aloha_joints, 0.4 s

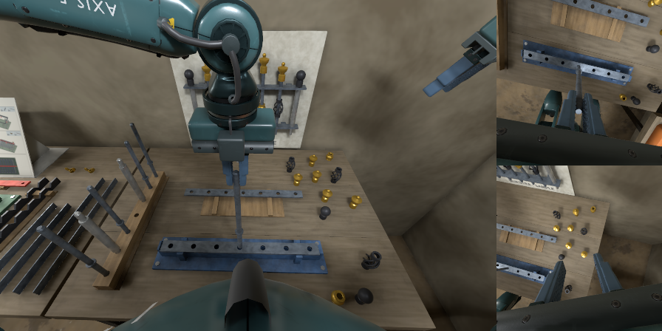R joints 130 68 -104 92 -74 88 0, 491 -377 419, 38 18 -91, 42 -91 0, 44. L joints 129 18 -107 111 -57 76 82, 344 20 318, 1 0 -100, -2 -100 0, 11. Torso joints 431. Base. Head 0 43. Camera 112 0 564, 73 0 -69, 0 -100 0
[2.245, 0.320, -1.864, 1.936, -0.987, 1.324, 1.426, 0.10, 2.268, 1.193, -1.817, 1.598, -1.296, 1.540, -0.002, 0.40, 0.431, 0.000, 0.000, 0.000, -0.002, 0.755]

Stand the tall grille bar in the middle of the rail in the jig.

[2.236, 0.321, -1.874, 1.953, -1.002, 1.307, 1.437, 0.00, 2.268, 1.193, -1.816, 1.599, -1.296, 1.540, -0.002, 0.40, 0.431, 0.000, 0.000, 0.000, -0.001, 0.755]
